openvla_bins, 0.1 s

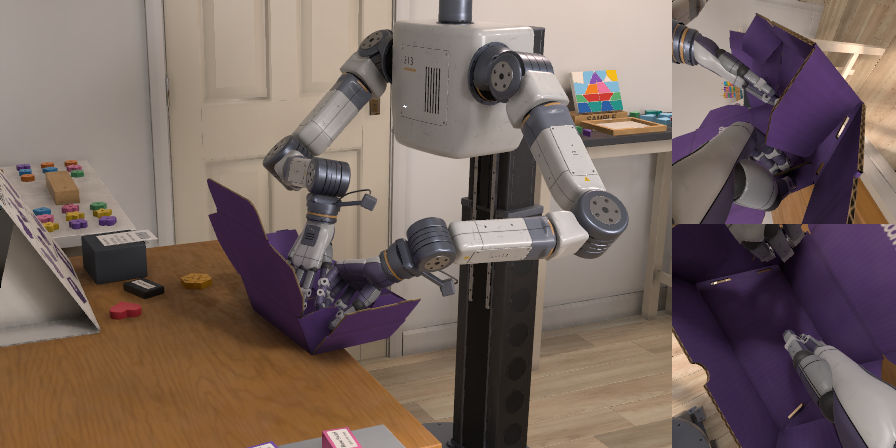R -19 129 1824, 21 81 55, -55 56 -62, 30, tips 55 104 75, 27 144 97, 4 153 102, -17 142 101, -40 123 85. L -7 166 1611, -63 77 -14, 49 25 -84, 0, tips 15 -39 124, 22 -51 125, 4 -51 125, -13 -51 122, -28 -49 109. Base. Camera 1493, 0 -96 -28

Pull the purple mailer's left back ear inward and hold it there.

127 128 126 128 128 128 39 128 128 128 128 128 128 128 128 128 128 128 128 128 128 128 128 128 128 127 127 129 1 128 128 128 128 128 128 128 128 128 128 128 128 128 128 128 128 128 128
